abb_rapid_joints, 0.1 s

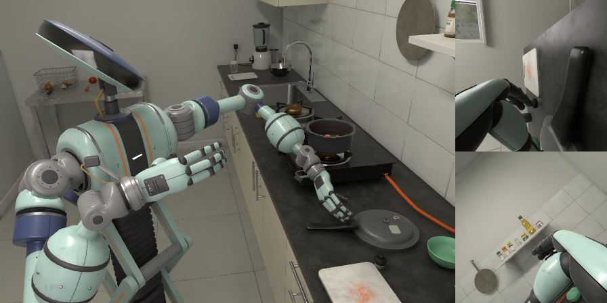R joints 41 34 -9 136 -98 50 -104, 405 -63 475, -19 98 -4, 93 19 32, 96, tips 15 -12 123, 21 106 124, 4 106 125, -13 107 122. L joints 92 88 -119 105 -16 4 31, 547 460 81, 76 26 -59, -34 94 -2, 96, tips 15 11 123, 21 -100 125, 4 -102 125, -12 -101 122. Torso joints 417. Camera 894 -551 815, -57 69 -45, 79 61 -5
T_ROB_R: MoveAbsJ [41.3,34.1,-8.6,135.8,-98.2,49.7,-103.6], vmax, fine, tool0;
T_ROB_R: g_MoveTo 96.0;
T_ROB_R: Set_thumb [14.9,-12.0,123.1];
T_ROB_R: Set_index [21.1,105.6,124.2];
T_ROB_R: Set_middle [3.9,106.3,125.3];
T_ROB_R: Set_ring [-12.6,106.7,121.6];
T_ROB_L: MoveAbsJ [92.1,87.7,-119.1,104.7,-16.3,4.2,31.2], vmax, fine, tool0;
T_ROB_L: g_MoveTo 96.0;
T_ROB_L: Set_thumb [14.9,10.5,123.2];
T_ROB_L: Set_index [20.7,-99.6,125.2];
T_ROB_L: Set_middle [4.0,-101.6,125.1];
T_ROB_L: Set_ring [-12.3,-100.8,121.8];
Set_torso [416.6];

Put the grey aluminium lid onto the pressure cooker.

T_ROB_L: MoveAbsJ [69.4,86.7,-98.0,103.5,-0.4,4.0,14.2], vmax, fine, tool0;
T_ROB_L: g_MoveTo 77.8;
T_ROB_L: Set_thumb [14.8,-0.5,124.2];
T_ROB_L: Set_index [20.7,-89.6,125.2];
T_ROB_L: Set_middle [4.0,-90.6,125.1];
T_ROB_L: Set_ring [-12.3,-89.8,121.8];
